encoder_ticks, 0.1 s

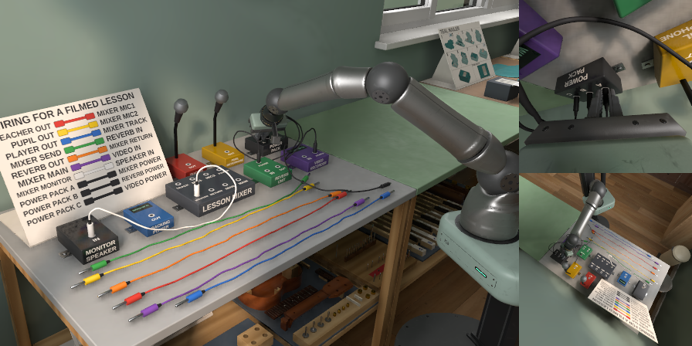R joints 18 51 -42 78 2 29 49, 500 -565 60, 2 -67 -74, 100 2 1, 11. Torso joints 328. Base. Camera 994 938 687, -28 -86 -43, -95 30 3
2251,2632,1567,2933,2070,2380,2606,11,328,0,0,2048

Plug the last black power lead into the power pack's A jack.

2251,2632,1567,2931,2070,2381,2607,26,328,0,0,2048
